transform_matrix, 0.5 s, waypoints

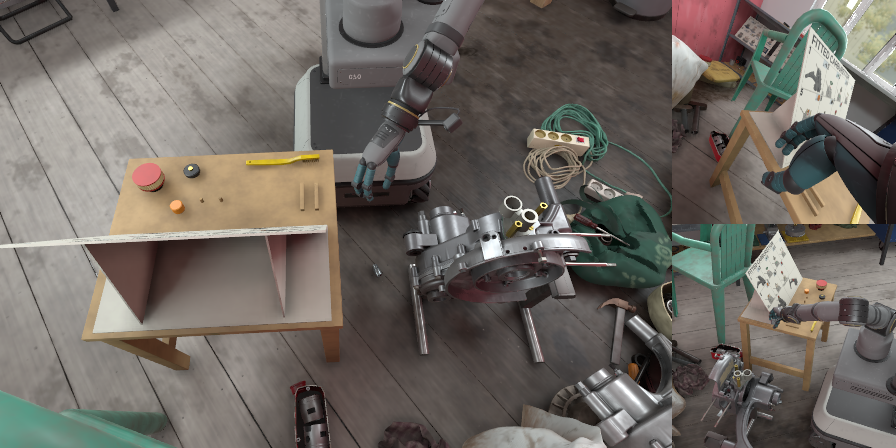R 496 -25 524, 32 -2 -95, 56 -81 20, 33, tips 13 16 104, 20 62 105, 5 61 105. Base. Camera 881 -108 1099, -48 1 -88, 4 100 -1
matrix: 0.768 0.556 0.317 0.496 0.591 -0.807 -0.015 -0.025 0.247 0.199 -0.948 0.524; gripper: 0.033; thumb: 0.013 0.016 0.104; index: 0.020 0.062 0.105; middle: 0.005 0.061 0.105
base: 0.000 0.000 0.000

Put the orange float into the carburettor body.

matrix: 0.922 0.278 0.270 0.475 0.324 -0.935 -0.146 -0.241 0.212 0.222 -0.952 0.515; thumb: 0.013 0.016 0.105; middle: 0.005 0.062 0.105
